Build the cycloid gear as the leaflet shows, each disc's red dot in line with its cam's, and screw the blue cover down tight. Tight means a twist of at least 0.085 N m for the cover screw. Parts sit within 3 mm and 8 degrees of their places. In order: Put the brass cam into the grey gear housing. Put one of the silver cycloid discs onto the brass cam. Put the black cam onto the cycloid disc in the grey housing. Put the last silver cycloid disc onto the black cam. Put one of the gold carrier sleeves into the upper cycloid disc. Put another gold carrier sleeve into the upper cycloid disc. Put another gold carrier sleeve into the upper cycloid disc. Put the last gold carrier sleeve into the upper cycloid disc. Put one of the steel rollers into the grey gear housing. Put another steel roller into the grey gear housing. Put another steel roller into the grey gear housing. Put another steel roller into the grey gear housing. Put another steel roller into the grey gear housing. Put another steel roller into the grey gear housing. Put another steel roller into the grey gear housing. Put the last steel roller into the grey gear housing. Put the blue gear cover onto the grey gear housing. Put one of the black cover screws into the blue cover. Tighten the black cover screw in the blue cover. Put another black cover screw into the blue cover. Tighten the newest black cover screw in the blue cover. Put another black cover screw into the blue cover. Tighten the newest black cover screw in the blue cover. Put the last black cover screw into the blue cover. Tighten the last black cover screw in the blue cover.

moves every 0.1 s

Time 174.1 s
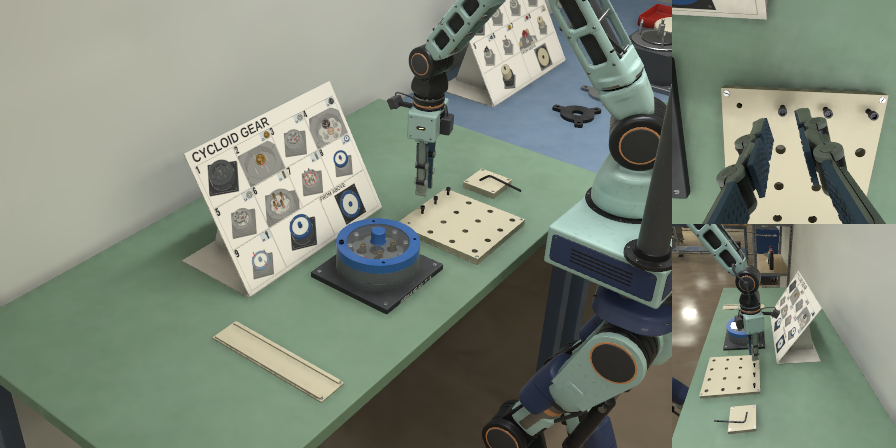C533 R546748664500600500538500593025e588611623

R500531500
R500525500
R500516500
hold
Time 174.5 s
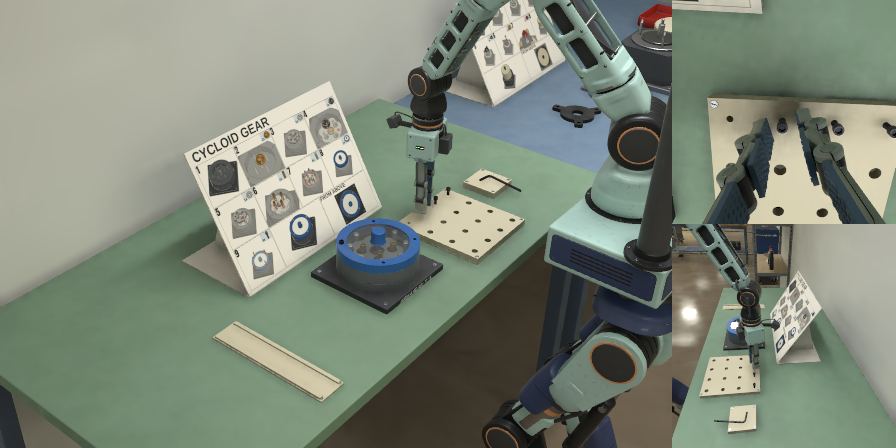C533 R546757664500600500538500593025e582616627

hold
hold
hold
R500500500500500500475
hold
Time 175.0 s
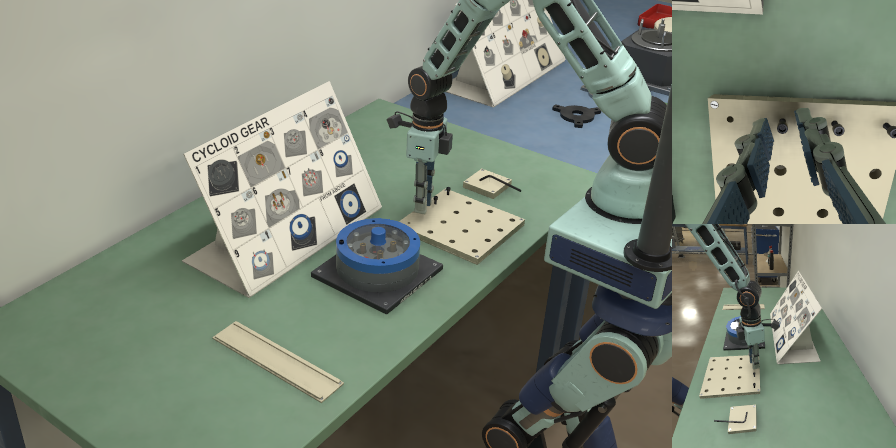C533 R546757664500600500538500593023e582616627

hold
hold
hold
hold
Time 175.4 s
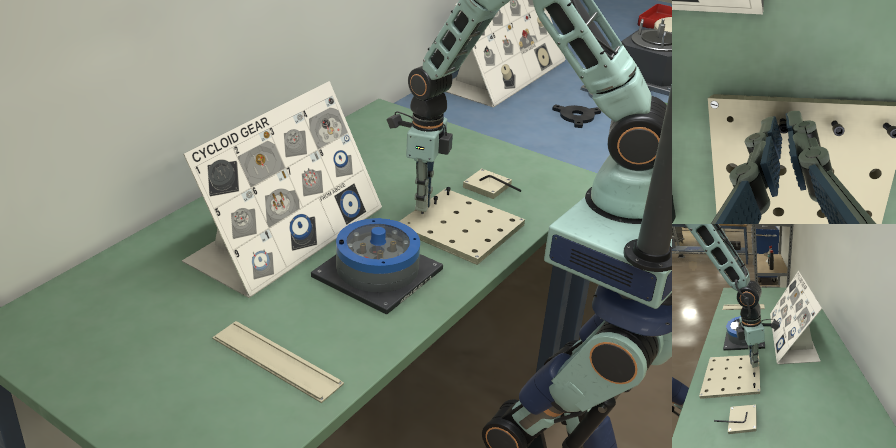C533 R546757664500600500538500593009e582616627

R500498500
R500490500
R500479500
R500464500
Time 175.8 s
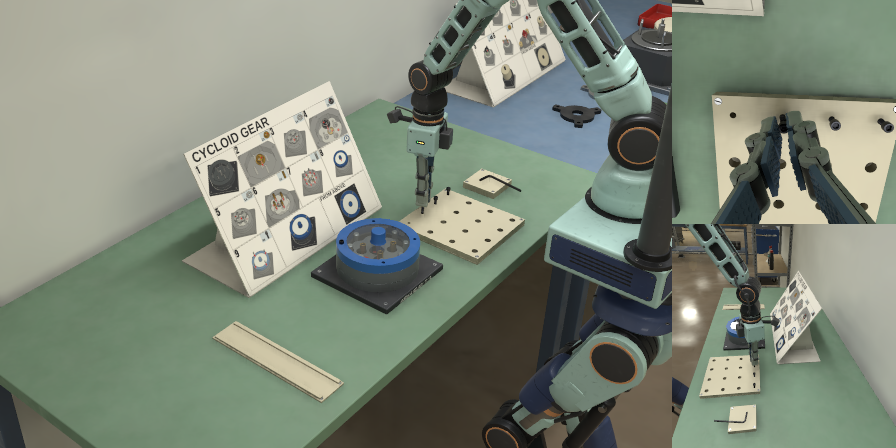C533 R546752664500600500538500593009e584614625

R500453500
R499447498500498500500
R497451494500492499500
R493468484500477499500
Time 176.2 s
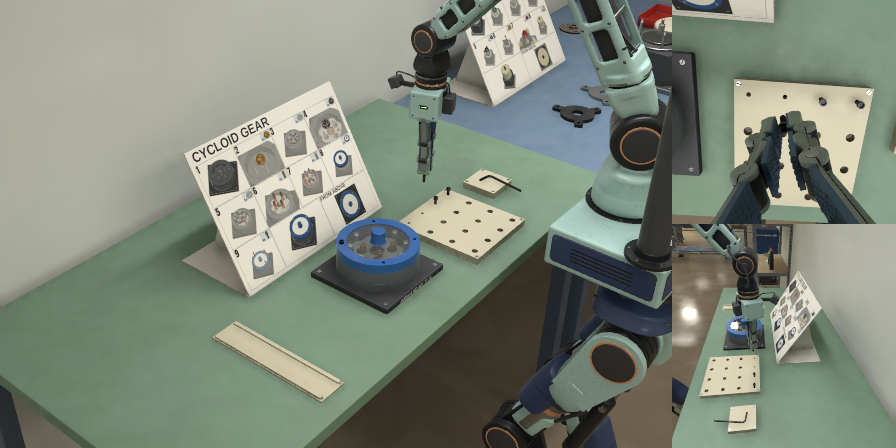C533 R546731663499600500533500594009e597606619

R489485473500462499500
R487496466500454500500
R487499464500451500500
R487500464500451500500e501499492
